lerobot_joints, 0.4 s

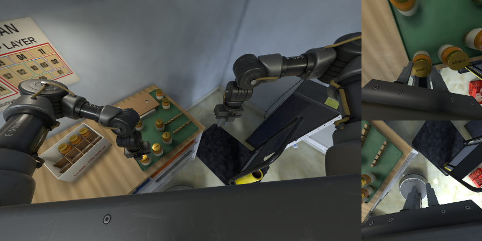R joints 98 37 -107 122 -76 -1 -6, 440 -240 222, 0 0 -100, 0 -100 0, 22. L joints 81 23 -116 126 -70 -24 18, 350 176 91, 0 0 -100, 14 -99 0, 45. Torso joints 821. Base. Head -5 55. Camera 122 -6 726, 57 -5 -82, -8 -100 0
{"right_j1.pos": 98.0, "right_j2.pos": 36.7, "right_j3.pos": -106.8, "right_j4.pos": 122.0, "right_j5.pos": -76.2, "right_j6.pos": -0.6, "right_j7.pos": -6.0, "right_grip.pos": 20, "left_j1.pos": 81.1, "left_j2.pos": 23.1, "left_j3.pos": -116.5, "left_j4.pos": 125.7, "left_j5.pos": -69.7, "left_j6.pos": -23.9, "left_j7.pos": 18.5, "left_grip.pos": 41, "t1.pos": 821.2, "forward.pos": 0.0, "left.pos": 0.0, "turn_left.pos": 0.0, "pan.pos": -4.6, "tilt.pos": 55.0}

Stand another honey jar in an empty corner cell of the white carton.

{"right_j1.pos": 97.8, "right_j2.pos": 36.8, "right_j3.pos": -106.9, "right_j4.pos": 122.0, "right_j5.pos": -76.1, "right_j6.pos": -0.9, "right_j7.pos": -6.0, "right_grip.pos": 20, "left_j1.pos": 88.5, "left_j2.pos": 22.6, "left_j3.pos": -116.0, "left_j4.pos": 131.9, "left_j5.pos": -70.6, "left_j6.pos": -18.6, "left_j7.pos": 24.8, "left_grip.pos": 31, "t1.pos": 823.1, "forward.pos": 0.1, "left.pos": 0.0, "turn_left.pos": 0.0, "pan.pos": -4.7, "tilt.pos": 55.0}
